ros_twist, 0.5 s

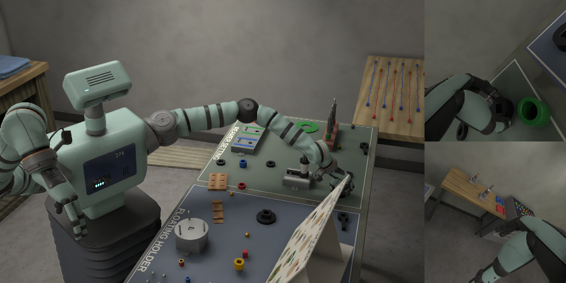R 580 -329 1366, 0 0 -100, 100 0 0, 81, tips 13 -10 103, 18 89 104, 3 90 105. L 512 688 909, -10 10 -99, -71 -71 0, 29, tips 13 -18 104, 20 -60 105, 6 -59 105. Base. Camera 1340 -587 1952, -68 55 -49, 65 76 -3

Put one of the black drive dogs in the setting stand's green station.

right_twist: {linear: {x: 0.000, y: 0.001, z: 0.000}, angular: {x: 0.00, y: 0.00, z: 0.00}}
right_gripper: {position: 0.081}
right_thumb: {thumb_x: 0.000, thumb_y: 0.000, thumb_z: 0.000}
right_index: {index_x: 0.000, index_y: 0.000, index_z: 0.000}
right_middle: {middle_x: 0.000, middle_y: 0.000, middle_z: 0.000}
left_twist: {linear: {x: 0.001, y: 0.002, z: 0.033}, angular: {x: 0.00, y: 0.00, z: 0.00}}
left_gripper: {position: 0.014}
left_thumb: {thumb_x: 0.000, thumb_y: -0.003, thumb_z: -0.002}
left_index: {index_x: 0.000, index_y: 0.002, index_z: 0.000}
left_middle: {middle_x: 0.000, middle_y: 0.000, middle_z: 0.000}
cmd_vel: {linear: {x: 0.000, y: 0.000}, angular: {z: 0.000}}
